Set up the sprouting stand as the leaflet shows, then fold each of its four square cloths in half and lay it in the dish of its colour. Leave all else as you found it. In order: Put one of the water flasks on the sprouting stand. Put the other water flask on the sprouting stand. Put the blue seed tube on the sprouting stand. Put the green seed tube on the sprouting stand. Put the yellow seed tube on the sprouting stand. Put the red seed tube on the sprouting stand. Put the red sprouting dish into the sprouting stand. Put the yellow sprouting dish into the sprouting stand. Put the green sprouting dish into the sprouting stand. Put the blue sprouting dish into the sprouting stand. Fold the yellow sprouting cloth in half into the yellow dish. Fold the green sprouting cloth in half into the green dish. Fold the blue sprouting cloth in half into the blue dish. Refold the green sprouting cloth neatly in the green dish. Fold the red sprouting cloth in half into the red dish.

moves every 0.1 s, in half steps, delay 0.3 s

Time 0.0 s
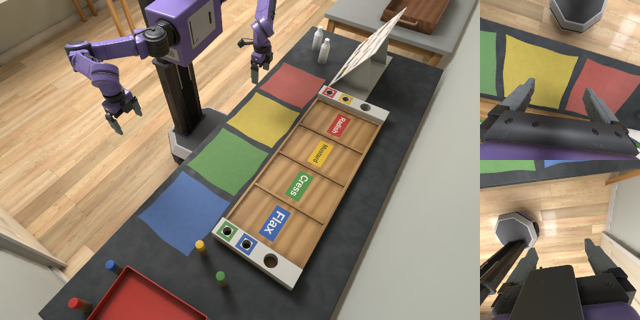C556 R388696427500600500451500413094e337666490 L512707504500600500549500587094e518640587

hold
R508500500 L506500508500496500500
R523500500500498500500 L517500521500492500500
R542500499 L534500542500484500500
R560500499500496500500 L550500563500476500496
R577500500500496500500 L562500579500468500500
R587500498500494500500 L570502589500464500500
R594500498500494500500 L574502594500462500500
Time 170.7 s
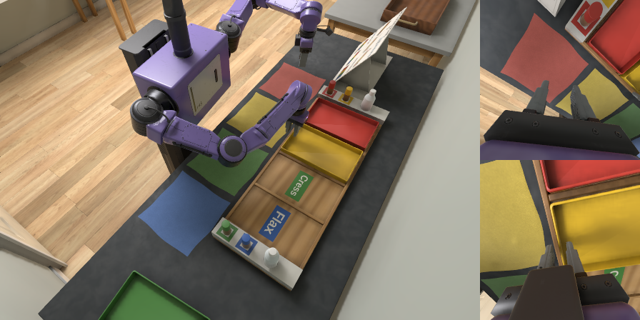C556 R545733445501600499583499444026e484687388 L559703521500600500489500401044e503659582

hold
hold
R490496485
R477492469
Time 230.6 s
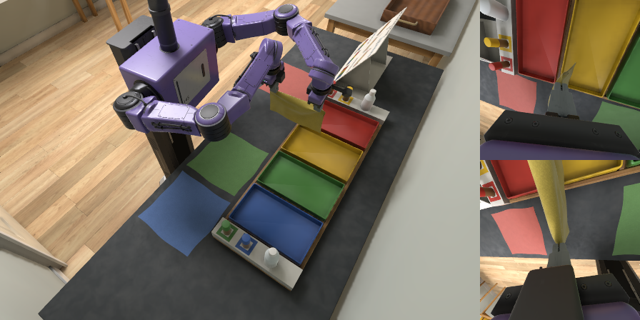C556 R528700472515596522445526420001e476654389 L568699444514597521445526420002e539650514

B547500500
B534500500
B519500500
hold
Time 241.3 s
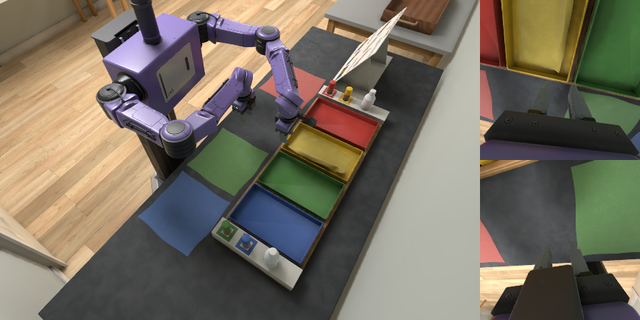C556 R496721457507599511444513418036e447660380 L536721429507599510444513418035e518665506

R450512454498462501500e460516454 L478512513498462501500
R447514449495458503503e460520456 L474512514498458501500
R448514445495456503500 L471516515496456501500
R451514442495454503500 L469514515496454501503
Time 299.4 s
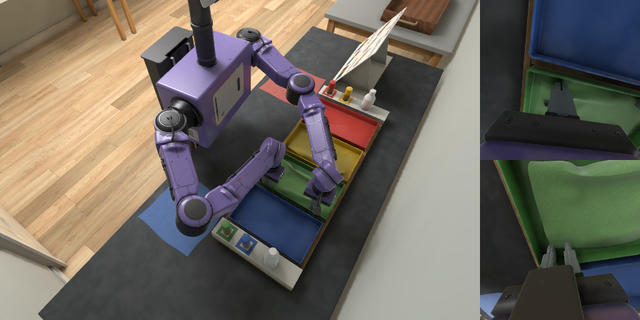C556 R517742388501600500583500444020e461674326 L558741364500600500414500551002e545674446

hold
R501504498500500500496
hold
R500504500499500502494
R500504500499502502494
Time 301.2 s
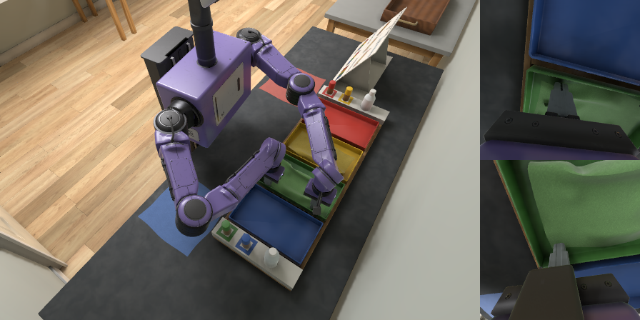C556 R517742388500600501583500444000e461674326 L558740364500600500414500551002e545674446

R504474507 L501476504
R506474510 L503476505
R506474510 L503476505500504500500
R506474510 L502476507
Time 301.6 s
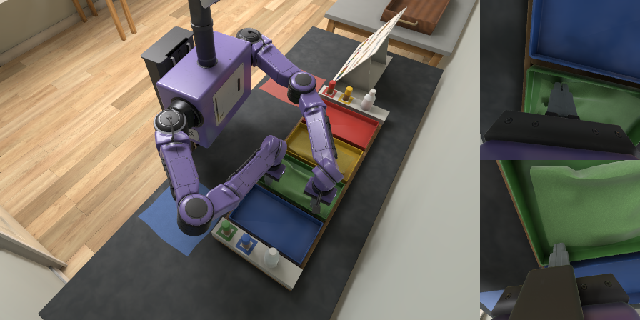C556 R518739388500600500583500444000e462673326 L558738364500600500415500553002e546673446

R506474510 L504476507500504500500
R506474510e508494502 L504478509
R508474510e510492503 L504478507
R506478510 L502480507500502500500
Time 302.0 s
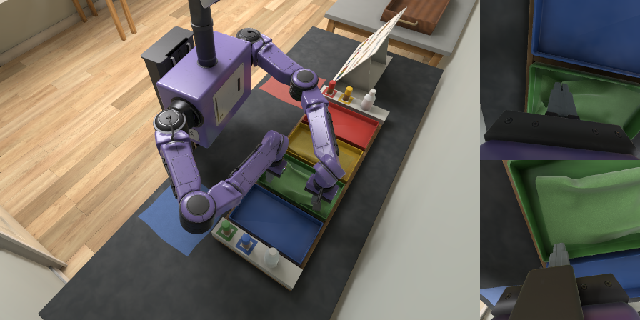C556 R519735389500600499583500444000e464670327 L558734365500600500416500555002e547671447

R506480508 L503482505
R505484505 L503486505
R503488505 L503490505502502501500
R501494502 L501494502
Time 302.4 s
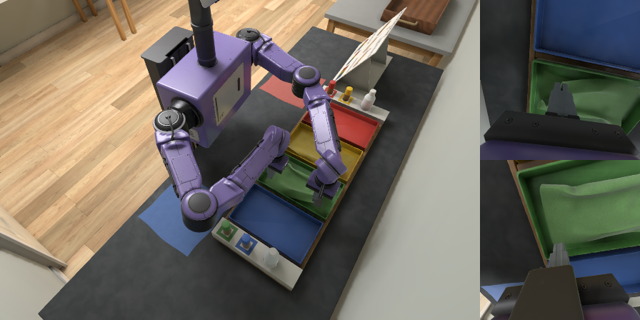C556 R520731391500600499583500444000e466668327 L559731366500600500417500555002e549669449

hold
hold
hold
R501502498500500500510
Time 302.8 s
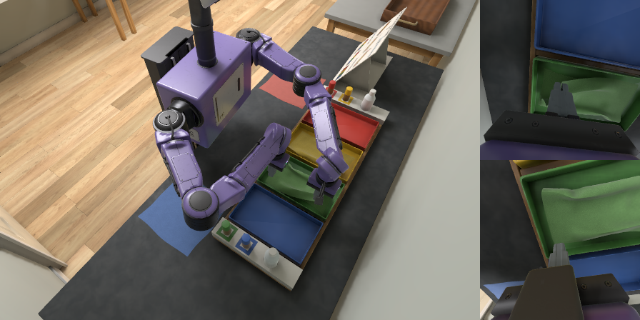C556 R520729392500600499583500444000e467667328 L559729366500600500417500556002e550668449

R499506496500500500513
R500512492500502500500
R499516489500502500510
R499520487501504498500
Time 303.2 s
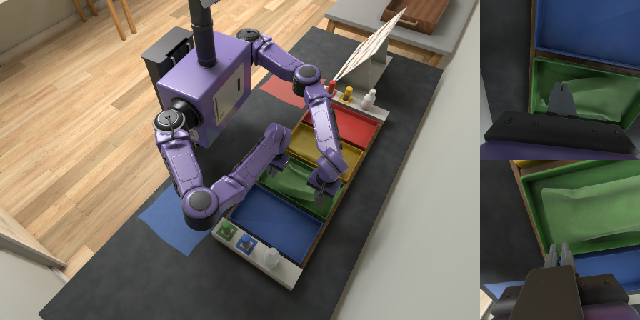C556 R520729392500600499583500444013e467667328 L559729366500600501417500556002e549668449

R498520485501504498510
R497522487
R497522487500504500500
R498524491
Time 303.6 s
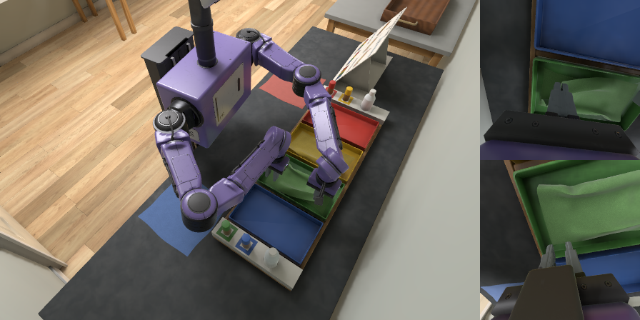C556 R520732390500600500582500442033e466668327 L559729366500600501417500556002e549668449

R500526492
R501526496e496518499
R501526498e496520499
R500524500
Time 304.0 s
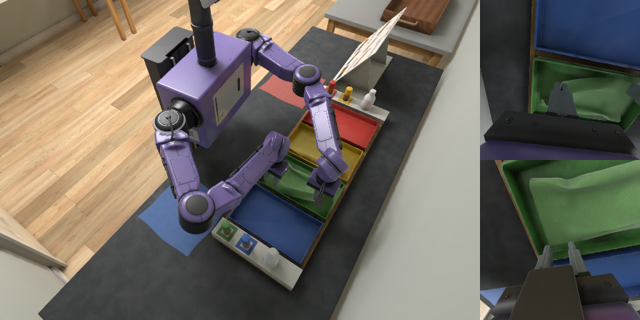C556 R520736388500600500581500441033e464670326 L559729366500600501417500556002e549668449

R500522500
R500516500
R500512500
hold
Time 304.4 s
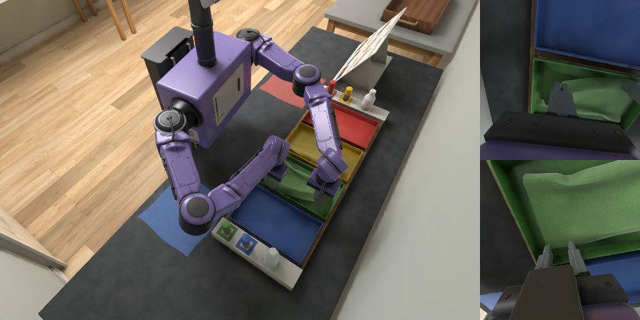C556 R520740387500600500581500441033e463672327 L559729366500600501417500556002e549668449

hold
hold
hold
hold
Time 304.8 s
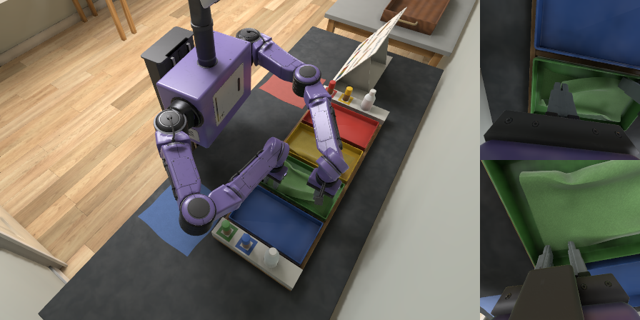C556 R520742387500600500581500441033e464674327 L559729366500600501417500556002e549668449

R500502500
R500504500
hold
hold
hold
R500504500
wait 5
R500504500500500500496
hold
hold
hold
R500506500500500500496
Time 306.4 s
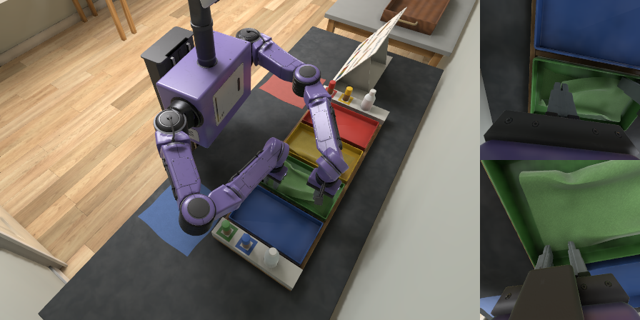C556 R520742387500600500581500441031e464674327 L559729366500600501417500556002e549668449

hold
R498504499
hold
R500504500500500500496
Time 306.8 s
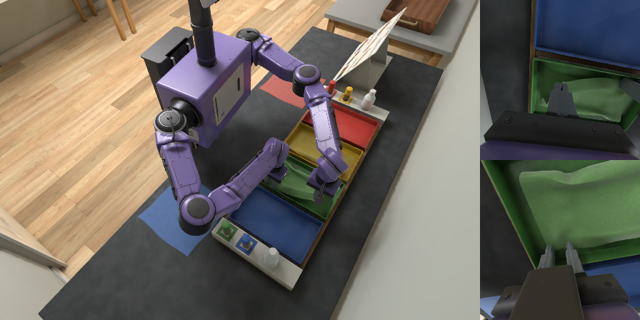C556 R520742387500600500581500441026e463674327 L559729366500600501417500556002e549668449

hold
hold
hold
R500504500499500502495
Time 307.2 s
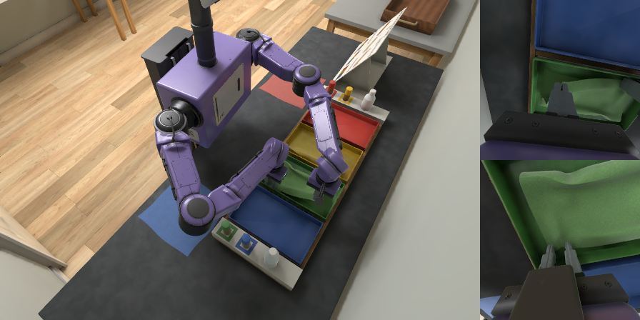C556 R520742387501600500581500441022e463674327 L559729366500600501417500556002e549668449

hold
hold
hold
R498506501500500500496
R498504501
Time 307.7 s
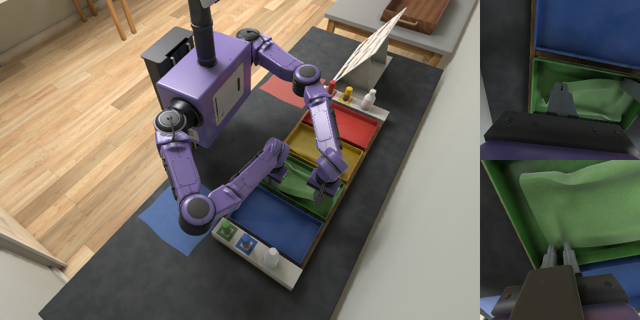C556 R520742387500600500581500441017e463674327 L559729366500600501417500556002e549668449

hold
hold
R500504500500500500493
R500506500500500500493
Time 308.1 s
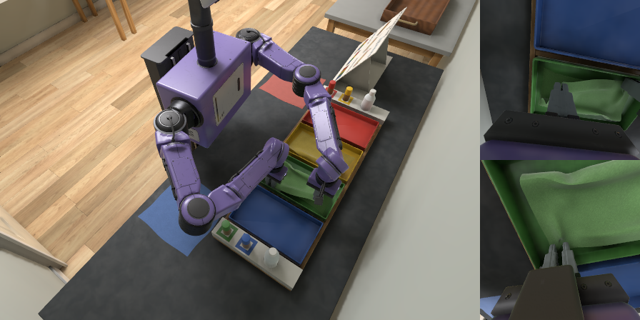C556 R520742387501600500581500441013e463674327 L559729366500600501417500556002e549668449

R500504500499500502495
hold
hold
hold
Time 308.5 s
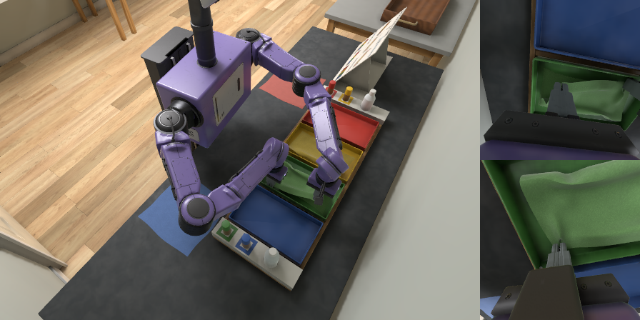C556 R520742387501600500581499441003e463674327 L559729366500600501417500556002e549668449

R498506499
hold
hold
R500504500
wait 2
R500500500500500500500
R499498502
R499492502
R499486504
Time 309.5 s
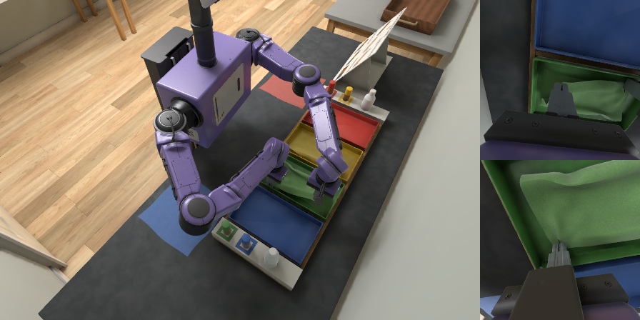C556 R520742387500600500581500441001e464674327 L559729366500600501417500556002e549668449

R501482504500498500500
R501480504
R503480505
R505478505500498500500
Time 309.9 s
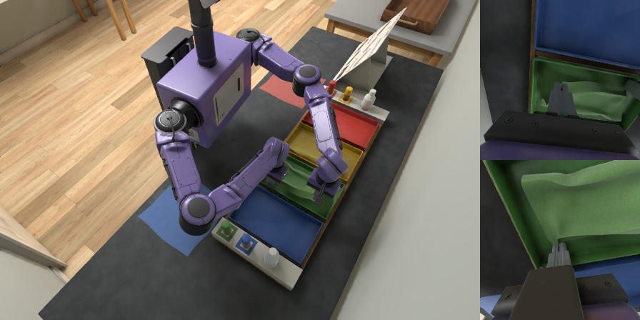C556 R520741388500600500581500441001e464673327 L559729366500600501417500556002e549668449

R504478507
R504478507
R504480507500498500500
R505484505
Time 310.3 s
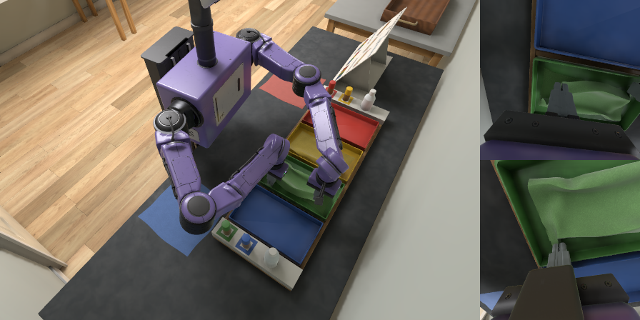C556 R520738388500600500581500442001e464671327 L559729366500600501417500556002e549668449

R503488505
R501492502
R501494502
hold
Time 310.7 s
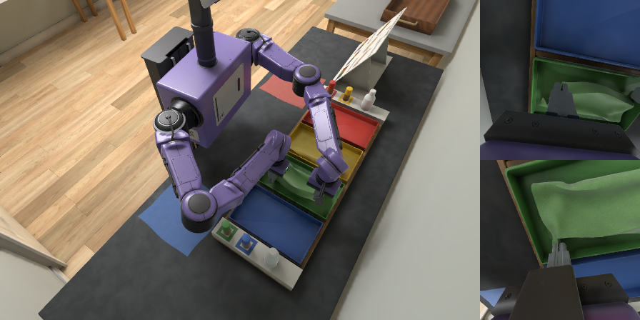C556 R521735389501600500582500443001e466669327 L559729366500600501417500556002e549668449

hold
hold
R501498502 L501498502
R503494505 L503494503
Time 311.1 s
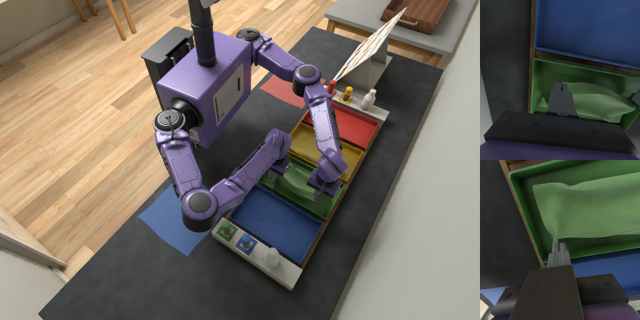C556 R521733390501600500582500443001e466668327 L559729366500600501417500556002e549668449

R506488508e509502504 L505492503498500499500
R507484512 L507488504
R509482515499500502500 L509488506
R510482517 L511486507
R510480515 L511486507
